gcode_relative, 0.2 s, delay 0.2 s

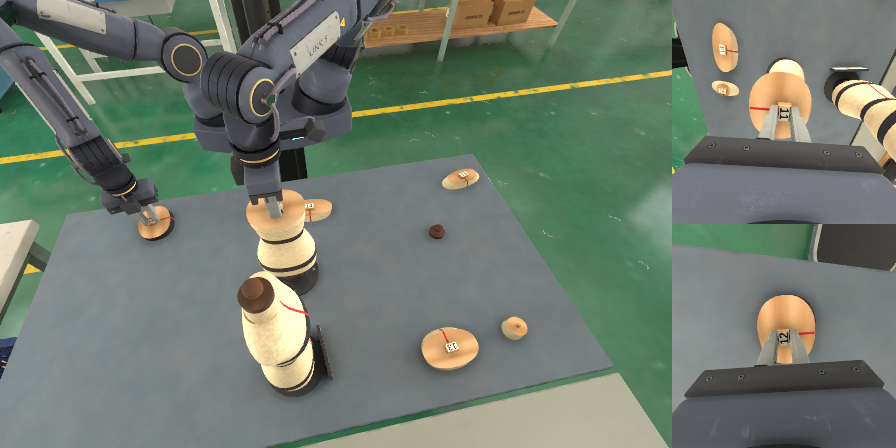R 336 -369 30, 0 0 -100, -21 98 0, 17. L 552 -2 266, 0 0 -100, 100 1 0, 17. Base. Camera 913 55 691, -58 9 -81, 17 99 -2

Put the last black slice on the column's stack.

T1 G91 G1 X0.0 Y0.0 Z0.0 A0.0 B0.0 C0.0 S0.0
T2 G91 G1 X0.0 Y-0.1 Z0.0 A0.3 B0.1 C-0.2 S31.1
